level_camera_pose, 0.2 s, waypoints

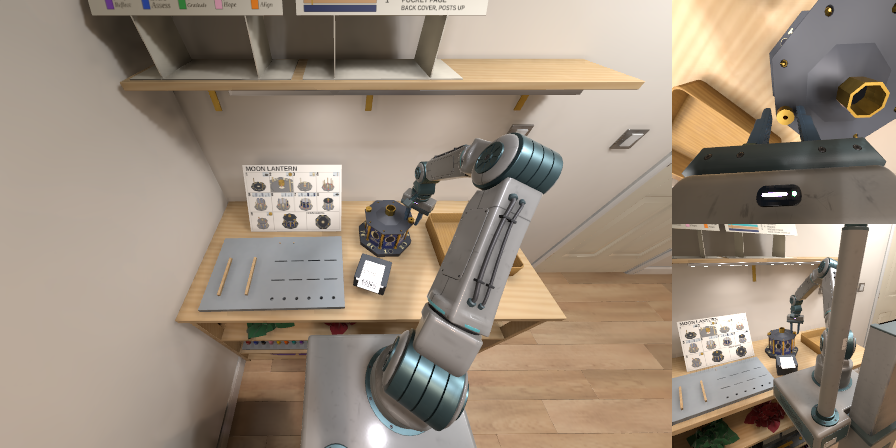R 301 659 602, 0 100 -1, -75 1 66, 34. Base. Head -1 49. Camera 812, 0 75 66, 100 0 0
R575665401500600499425501566034 B500500500 E500500

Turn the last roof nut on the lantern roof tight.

R575665401500600499407501538034
